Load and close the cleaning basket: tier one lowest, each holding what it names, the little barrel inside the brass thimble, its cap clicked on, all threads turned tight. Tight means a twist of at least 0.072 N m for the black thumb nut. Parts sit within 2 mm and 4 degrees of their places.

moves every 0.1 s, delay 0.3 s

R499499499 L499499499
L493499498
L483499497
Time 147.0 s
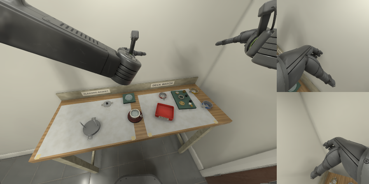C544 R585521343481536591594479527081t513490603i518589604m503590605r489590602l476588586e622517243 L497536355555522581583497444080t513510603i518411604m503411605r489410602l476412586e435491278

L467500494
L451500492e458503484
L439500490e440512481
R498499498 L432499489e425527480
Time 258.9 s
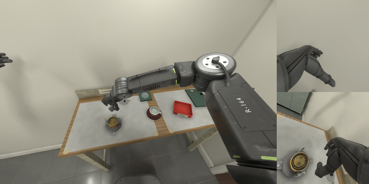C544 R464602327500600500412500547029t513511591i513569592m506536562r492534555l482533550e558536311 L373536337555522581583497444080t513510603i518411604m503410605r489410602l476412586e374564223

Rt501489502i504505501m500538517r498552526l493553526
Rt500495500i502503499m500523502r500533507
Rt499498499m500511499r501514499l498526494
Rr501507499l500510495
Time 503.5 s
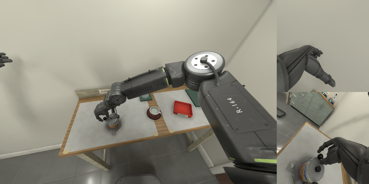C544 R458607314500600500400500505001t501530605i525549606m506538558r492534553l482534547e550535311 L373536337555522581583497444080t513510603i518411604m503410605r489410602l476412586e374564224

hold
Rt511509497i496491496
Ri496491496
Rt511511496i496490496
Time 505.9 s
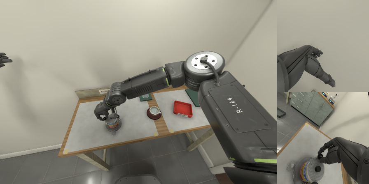C544 R457607314500600500400500505000t504531605i521548606m506538558r492534553l482534547e550535311 L373536337555522581583497444080t513510603i518411604m503410605r489410602l476412586e374564224

Rt511511496
Ri497489496
hold
Rt504498500i497503500
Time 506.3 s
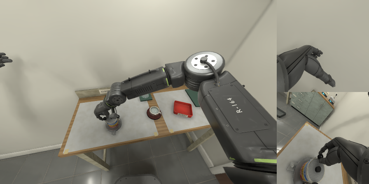C544 R457607314500600500400500505002t506529604i518549606m506538558r492534553l482534547e550535311 L373536337555522581583497444080t513510603i518411604m503410605r489410602l476412586e374564224

Rt503495500i499505500
Ri500505500
Rt499497500i504503500
Rt493501500i507499500
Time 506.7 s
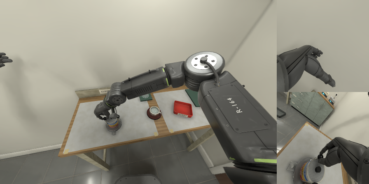C544 R458607314500600500400500505005t508527604i515552606m506538558r492534553l482534547e550535311 L373536337555522581583497444080t513510603i518411604m503410605r489410602l476412586e374564224

Rt490504500i509496500
Rt491506500i508495500
Rt498508500i502493499
Rt506511499i497490498
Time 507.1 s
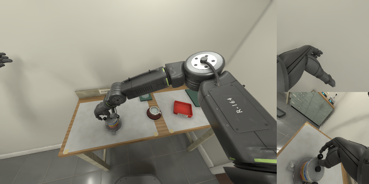C544 R458607314500600500400500505010t506524604i520555606m506538558r492534553l482534547e550535311 L373536337555522581583497444080t513510603i518411604m503410605r489410602l476412586e374564224

Rt511513498i493487496
Rt512508499i495491497
hold
Ri497492497
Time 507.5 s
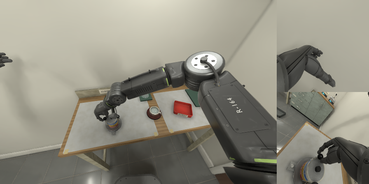C544 R458607314500600500400500505000t503532605i523547605m506538558r492534553l482534547e550535311 L373536337555522581583497444080t513510603i518411604m503410605r489410602l476412586e374564224

Rt511508498
Ri496492497
Ri496491496
Rt510510497
Ri497491496
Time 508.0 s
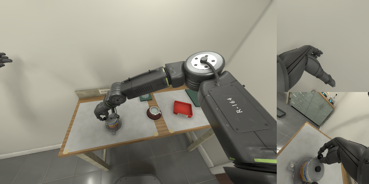C544 R458607314500600500400500505000t504531605i521547606m506538558r492534553l482534547e550535311 L373536337555522581583497444080t513510603i518411604m503410605r489410602l476412586e374564224

hold
Rt501500499i500502500
Rt499498499i502504500
Rt498496500i503505500
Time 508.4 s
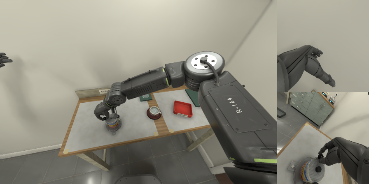C544 R458607314500600500400500505001t506529605i518548605m506538558r492534553l482534547e550535311 L373536337555522581583497444080t513510603i518411604m503410605r489410602l476412586e374564224

Rt497498500i503504500
Rt496500500i503501500
Rt496503500i504498500
Rt496504500i504497500
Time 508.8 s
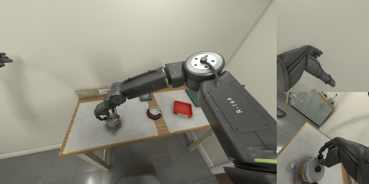C544 R457607314500600500400500505006t505526604i520553605m506538558r492534553l482534547e550535311 L373536337555522581583497444080t513510603i518411604m503410605r489410602l476412586e374564224

Rt499505500i502495500
Rt504507500i497492499
Rt510511499i494488497
Rt511512498i493488496
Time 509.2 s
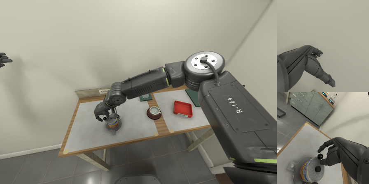C544 R458607314500600500400500505004t500528604i525551606m506538558r492534553l482534547e550535311 L373536337555522581583497444080t513510603i518411604m503410605r489410602l476412586e374564224

Rt511507499i495492497
hold
R501500499i498492497
Ri498492497
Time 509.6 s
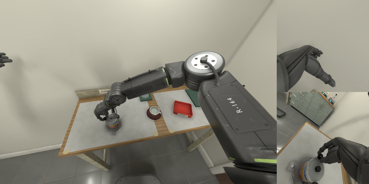C544 R458607314500600500400500505000t503532605i522547606m506538558r492534553l482534547e550535311 L373536337555522581583497444080t513510603i518411604m503410605r489410602l476412586e374564224

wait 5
Rt506508498
Rt500502499i501499499
Rt497497500i504504500
Rt499496500i503505500
Rt503494500i499506500
Rt507494500i493506500
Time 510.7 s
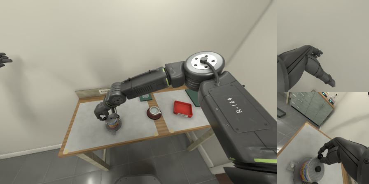C544 R458607314500600500400500505000t503532604i521547606m506538558r492534553l482534547e550535311 L373536337555522581583497444080t513510603i518411604m503410605r489410602l476412586e374564224

Rt510495500i491505500
Rt499500500i501500500
Rt501499500i498500500m500499502r500500501
Rt503498500i496500500m499499504r499500502l500499502
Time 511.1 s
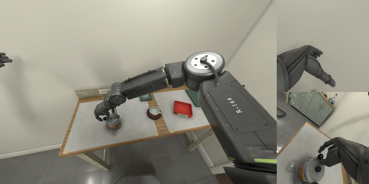C544 R458607314500600500400500505007t504527604i522554605m506538558r492534553l482534547e550535311 L373536337555522581583497444080t513510603i518411604m503410605r489410602l476412586e374564224

Rl500499503
Rt504506500i495498500
Rt502505500i499495500m500500501
Rt501505500i500494500
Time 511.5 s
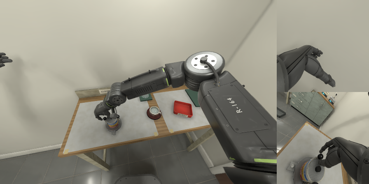C544 R458607314500600500400500505009t508524604i517555606m506537560r492534554l482534547e550535311 L373536337555522581583497444080t513510603i518411604m503410605r489410602l476412586e374564224

Rt501500500
Rt501509497i501490496m500500499
Rt502519493i503481492m500500497r500500497l500500498
Rt503527488i505474487l501500498
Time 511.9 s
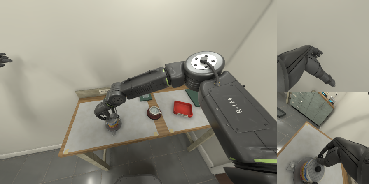C544 R458607314500600500400500505006t512527605i513554606m505537562r491534555l482533550e550535311 L373536337555522581583497444080t513510603i518411604m503410605r489410602l476412586e374564224

Ri505475488m500500497
Rm500500497r500500498l501500498
Rr500500498
R501499500500508500500m500500497r500500498l500500498
R502499499500524499500e495490497
R502499499500540499500m500500498r500500498l500500498e495498499
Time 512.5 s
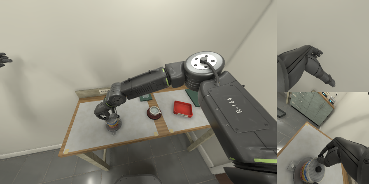C544 R458607314500600500400500505003t513529604i513551605m505537559r491534553l482533548e550535311 L373536337555522581583497444080t513510603i518411604m503410605r489410602l476412586e374564224

R502499500501553500500m500500498r500500498
R502499501502561501500
R502498502502550502500t506523490m500500498r500501498l500501498e482514501
R502498502502531502500
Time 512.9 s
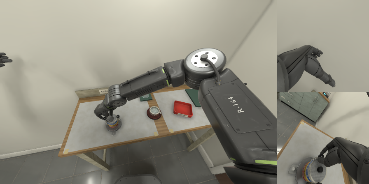C544 R458607314502600499403502525002t511530604i513552605m505537556r492534550l482533546e549533311 L373535337555522581583497444080t513510603i518411604m503410605r489410602l476412586e375564224

R503498502501513501500
Rt507524489m500501499r500501499l500501499
hold
hold
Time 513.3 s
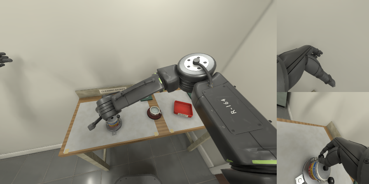C544 R458607314500600500431500573002t509529604i514551605m505537554r492534548l482534543e545537311 L373536337555522581583497444080t513510603i518411604m503410605r489410602l476412586e375564224

R502499499500500500500
hold
Rt507525489r500501500
R502499500
R501499499500500500500
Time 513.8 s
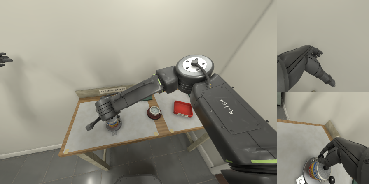C544 R457607314500600500434500575003t510529604i514551605m505538553r492535547l482535543e544538311 L374536337555522581583497444080t513510603i518411604m503410605r489410602l476412586e375564224

Rt508524489
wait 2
R501499499
Rt509525489i504476489
hold
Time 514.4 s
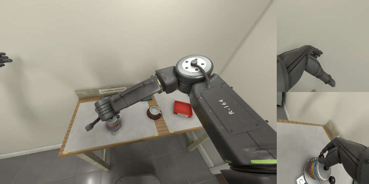C544 R457607314500600499433500574002t510530604i513551605m505538553r492536547l482535543e544538311 L373535337555522581583497444080t513510603i518411604m503410605r489410602l476412586e374564224

hold
Rt508523490i503479490
Rt503510497i500490497
Rt499500500i499500500
Rt500499500i501501500
Rt500499500i501501500
Rt501498500i501501500
Rt501497500i501503500
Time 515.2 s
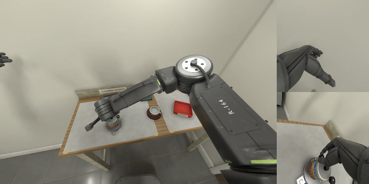C544 R457607314500600499433500574004t510528604i513552605m505538553r492536547l482535543e543538311 L373535337555522581583497444080t513510603i518411604m503410605r489410602l476412586e374564224

Rt501497499i500503499
Rt501497500m500500501r500500501l500500501
Rt501497500i499501500m500499504l500499503
Rm500498506r500498505l501498503
Rt501499501i499500501m500499506r500499503l500499503
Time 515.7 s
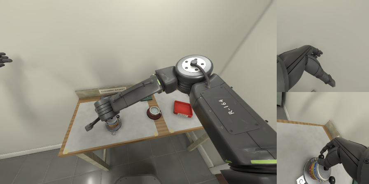C544 R457607314500600499433500574009t511525604i515555605m505538553r492536547l482535543e543538311 L373535337555522581583497444080t513510603i518411604m503410605r489410602l476412586e374564224

R501500499500499500500i499500500m500500506r500497504
R502499500500485500500m500500504r500498503l500500501
R504499501500464499500t501500500m500500502l500500501
R505499501500447499500m500500501r500501503l501499503e524496502
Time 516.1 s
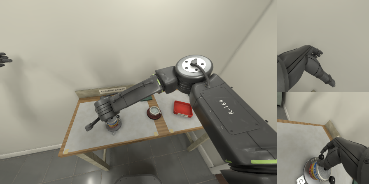C544 R457607314500600499433500574011t512522604i514556605m505536558r492534551l482533546e543538311 L373535337555522581583497444080t513510603i518411604m503410605r489410602l476412586e374564224

R504499501500441500500l501499503e518498501
R501498501500447502500e513507502
R499497501500466503500
R499498500500483503500
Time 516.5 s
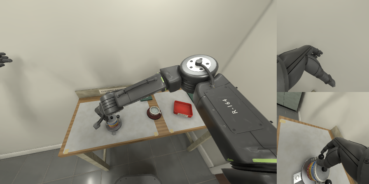C544 R458607314502600499414502550011t512522605i513556605m505536562r492533554l482533547e548538311 L373535337555522581583497444080t513510603i518411604m503410605r489410602l476412586e374564224

hold
hold
hold
R501499499t500502500i500499500
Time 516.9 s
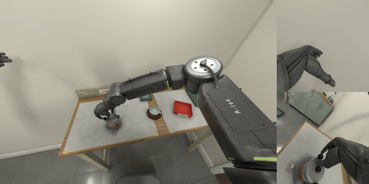C544 R457607314501600500400501506012t513522605i513557605m505537562r492534556l482532550e551539312 L373535337555522581583497444080t513510603i518411604m503410605r489410602l476412586e374564224

Rt500505500i500496500
Rt500505500
Rt500505500i500495500
Rt500505500i500495500
Rt500504499i500497499
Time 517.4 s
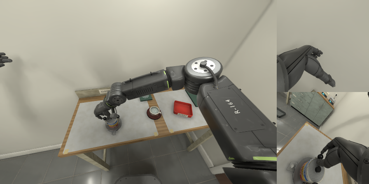C544 R457607314500600500400500505010t513524605i513556605m505537562r492534556l482532550e552540312 L373535337555522581583497444080t513510603i518411604m503410605r489410602l476412586e374564224

Rt501512496i502488496m500500498r500500498l500501499
Rt502520491i504481491m500500497l500500498
Rt502523490i504478490r500500497
Rt502524490i503478490m500500497l501500498
R501499499500501500500t501518493i500484494m500500497r500500498l501501498
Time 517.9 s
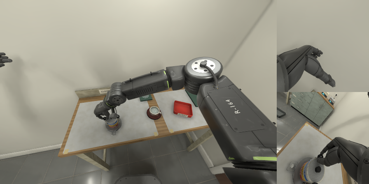C544 R457607314500600500400500505005t513527605i513553605m505537562r492534555l482533549e552540312 L373535337555522581583497444080t513510603i518411604m503410605r489410602l476412586e374564224

R502499499500515499500t501511496i500490497r500500498e497494499
R502500499500533499500t501513496i500489497m500500497r500500498l500500498e496502500
R502500500500550499500t502515495i502485495r500500498l500500498e493509501
R501499500501561500500t504517494i503481493m500500498r500500498
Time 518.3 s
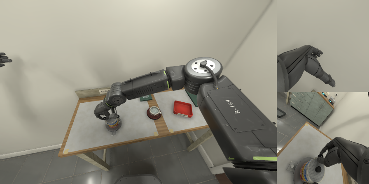C544 R457607314500600500400500505003t513529604i514551605m505537558r492534552l483533547e552540312 L373535337555522581583497444080t513510603i518411604m503410605r489410602l476412586e374564224

R501498500502557501500t505519493i504478491m500500498r500500498l500501498
R501498500502539502500t506521491i504476489r500501498
Rt508524489i502474487m500501498
R502499500t510522491i502478490l500501499
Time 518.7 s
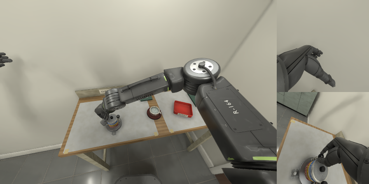C544 R458607314502600499413502549003t510530604i513553606m505537555r492534550l483533545e550541312 L373536337555522581583497444080t513510603i518411604m503410605r489410602l476412586e375564224

Rt512525489i502476489r499501499
hold
R502499499500500500500t511526488i504477489
Rr500501499
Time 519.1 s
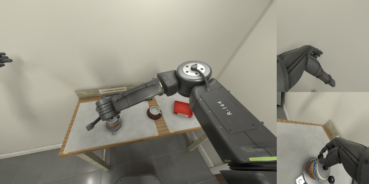C544 R458607314500600500434500575002t507530604i515551605m505538553r492535548l482534543e546543312 L373536337555522581583497444080t513510603i518411604m503410605r489410602l476412586e375564224

hold
Rt511525488i503476488
Rt510523490i502477489
R501499499t505511497i500489497
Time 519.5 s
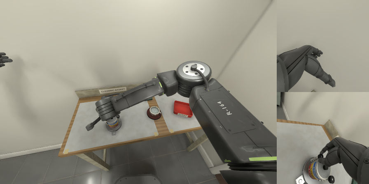C544 R457607314500600500434500575002t509530604i515551605m505538553r491535547l482535543e546543312 L373535337555522581583497444080t513510603i518411604m503410605r489410602l476412586e374564224

Rt499500500i501500500
Rt500499500i500501500
Rt500499500i500501500
Rt501498500i500502500
Rt501496500i500504500
hold
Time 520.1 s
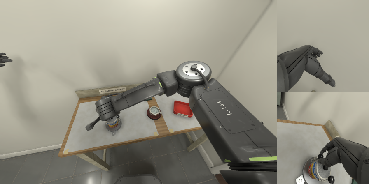C544 R457607314500600500434500575005t508528604i515553606m505538553r492536547l482535543e545543312 L373535337555522581583497444080t513510603i518411604m503410605r489410602l476412586e374564224

Rt501496500m500500501r500499501l500500501
Rt502498500i499500500m500499505l500499501
Ri498499500m500498506r500498505l500499503
Rt502499500m500499506r500499504l501498504
R501499499500499500500t502500500m500500505l500499505
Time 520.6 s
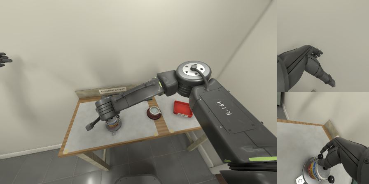C544 R457607314500600500434500575011t509524604i515557606m505538553r492536547l482535543e545543312 L373535337555522581583497444080t513510603i518411604m503410605r489410602l476412586e374564224

R501500499500484499500r500501503
R502500500500463499500t501500500r500501503l500500503
R503500500500446499500m500500502
R503499500500439501500r500500502
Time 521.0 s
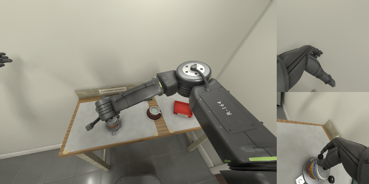C544 R457607314500600500434500575011t512522604i513556606m505536560r492534551l482533547e545543312 L373536337555522581583497444080t513510603i518411604m503410605r489410602l476412586e374564224

R502497501500447502500
R500497500500466502500r500499501e505506501
R500498500500484502500
R500499499
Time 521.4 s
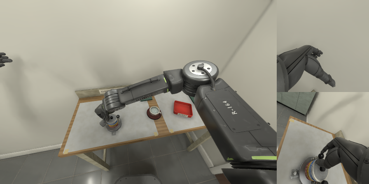C544 R458607314503600500406502534012t512522604i513557606m505536562r492535554l482533550e551542312 L373535337555522581583497444080t513510603i518411604m503410605r489410602l476412586e374564224

hold
R501499499
Rt500502500i500496499
Rt500504500i500493499
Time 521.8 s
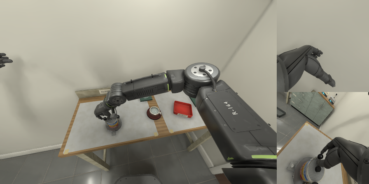C544 R458607314500600500400500505011t512522604i513556606m505536563r492534555l482533550e553545313 L373536337555522581583497444080t513510603i518411604m503410605r489410602l476412586e374565224

Rt500504500i500494500
Rt500504500i500501500
Rt500504500i500501500
Rt500502500i501494499
Rt501510497i502485496m500500498r500500498l500500499
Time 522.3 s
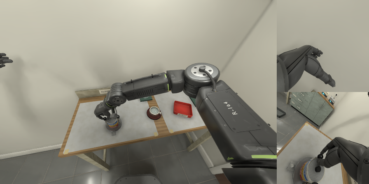C544 R457607314500600500400500505007t513525604i513553606m506536563r492534555l482533550e553545313 L373536337555522581583497444080t513510603i518411604m503410605r489410602l476412586e374565224

Rt502518493i504477492m500500497l500500498
Rt503523490i505474488r500500497l501500498
Rm500500497l501500498
R502499500500502500500t502524489i505474487m500500497r500500498l501501498
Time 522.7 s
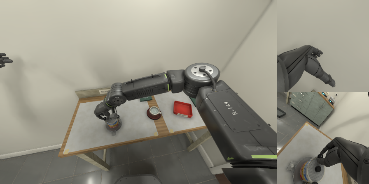C544 R457607314500600500400500505005t513527605i513552606m506536562r492534555l482533550e553545313 L373536337555522581583497444080t513510603i518411604m503410605r489410602l476412586e374565224

R502500499500518499500r500500498l500500498e499505500
R502500499500538499500m500500497r500500498l500500498e499513501
R502500499500556500500t501522490r500500498l500500498
R502499500501565501500e477506499
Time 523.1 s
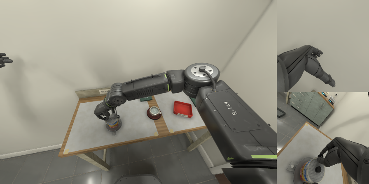C544 R458607314500600500400500506002t514529604i513551606m506537558r492534552l483534547e553545313 L373536337555522581583497444080t513510603i518411604m503410605r489410602l476412586e374564224

R502498501502553502500t505521491m500500498r500500498l500501498
R502498502502533501500
Rt510521490m500500498r500501498
Rt512522490i503476488m500501498l500501499
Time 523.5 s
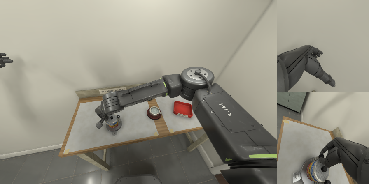C544 R458607314501600499421502561001t508530603i515551606m506537556r492534550l482534545e551548313 L373536337555522581583497444080t513510603i518411604m503410605r489410602l476412586e375564224

hold
Rt513523490r499501499
R502499499500500500500
hold
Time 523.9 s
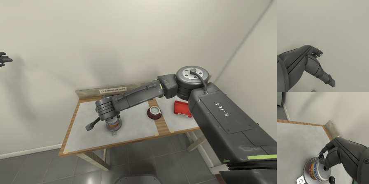C544 R457607314500600500433500574001t507529603i515549605m506537553r492535548l482535543e547547313 L374535337555522581583497444080t513510603i518411604m503410605r489410602l476412586e375564224

Rt513524489i504477489r500501500
hold
R502499499500500500500
Rt497511494i504478488
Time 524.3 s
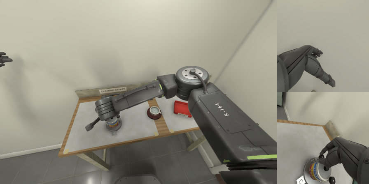C544 R457607314500600500433500574002t508529603i514549605m506538553r491535547l482535543e547547312 L374535337555522581583497444080t513510603i518411604m503410605r489410602l476412586e375564224

Rt495508497i505477488
Rt495505498
hold
R504499498t495500500i503482492m500500501r500500501l500500501
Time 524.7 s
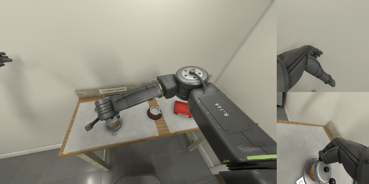C544 R457607313500600499433500574000t521545597i514546604m506538553r492536547l482535543e547547312 L374536337555522581583497444080t513510603i518411604m503410605r489410602l476412586e375564224

Rt493488504i501496498m500498503l500500503
Rt492478506i499508501m500499506r500497505l500499504
Rt492478505i498511501m500499508r500498506l501498506
Rt493479505i498510501
Rt494485502i498508500r500500503
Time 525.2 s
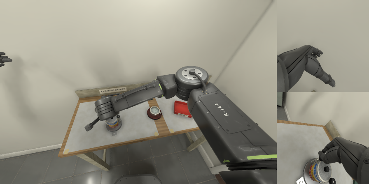C544 R457607314500600499433500574000t521544598i515547605m506537554r492536548l482535544e547547312 L374535337555522581583497444080t513510603i518411604m503410605r489410602l476412586e375564224

Rt498496501i499502500r500500502
Rt500501500i500499500m499501501
hold
hold
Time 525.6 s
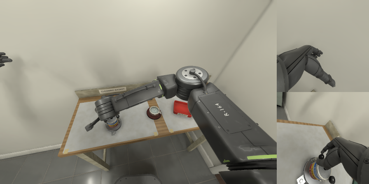C544 R457607314500600499433500574014t513521604i512558606m506536561r492534554l482533549e546547312 L373535337555522581583497444080t513510603i518411604m503410605r489410602l476412586e374564224

hold
hold
R503492501501501500500t500499500i500501500
R506484502501499499500
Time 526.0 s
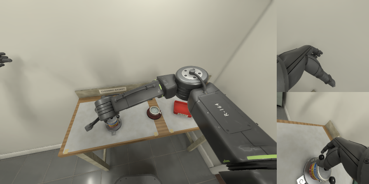C544 R457607314500600499433500574013t513521604i513558606m505537562r492534555l482533550e546547312 L373535337555522581583497444080t513510603i518411604m503410605r489410602l476412586e374564224

R512480503501494500500
R517481504500487500500
R522488504500482500500
R525493504500479500500
R526497504500478500500
